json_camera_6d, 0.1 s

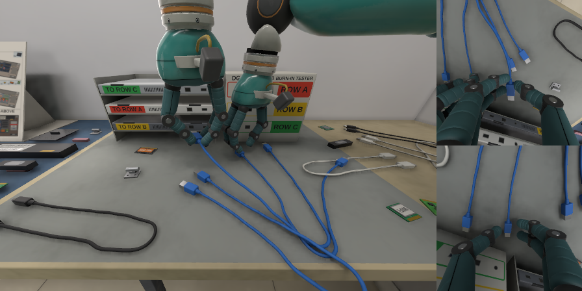R 59 -7 342, -9 85 52, -85 22 -49, 25, tips 0 -21 146, 12 20 146, -12 20 147. L -33 -18 259, 1 82 57, -94 20 -27, 7, tips 0 16 145, 12 -7 147, -12 -11 146. Base. Head 0 29. Camera 199, 0 -88 -48
{"right": {"position": [0.059, -0.007, 0.342], "rotation": [0.524, 0.486, -0.699, -0.847, 0.215, -0.485], "gripper": 0.025, "thumb": [0.000, -0.021, 0.146], "index": [0.012, 0.020, 0.146], "middle": [-0.012, 0.020, 0.147]}, "left": {"position": [-0.033, -0.018, 0.259], "rotation": [0.340, 0.532, -0.776, -0.940, 0.202, -0.274], "gripper": 0.007, "thumb": [0.000, 0.016, 0.145], "index": [0.012, -0.007, 0.147], "middle": [-0.012, -0.011, 0.146]}, "base": [0.000, 0.000, 0.000], "head": [-0.001, 0.498]}

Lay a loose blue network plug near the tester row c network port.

{"right": {"position": [0.059, -0.026, 0.332], "rotation": [0.525, 0.485, -0.700, -0.847, 0.216, -0.486], "gripper": 0.026, "thumb": [0.000, -0.022, 0.146], "index": [0.012, 0.021, 0.146], "middle": [-0.012, 0.021, 0.146]}, "left": {"position": [-0.033, -0.018, 0.259], "rotation": [0.340, 0.532, -0.776, -0.940, 0.202, -0.274], "gripper": 0.000, "thumb": [0.000, 0.007, 0.142], "index": [0.012, 0.001, 0.143], "middle": [-0.012, -0.004, 0.143]}, "base": [0.000, 0.000, 0.000], "head": [0.000, 0.497]}
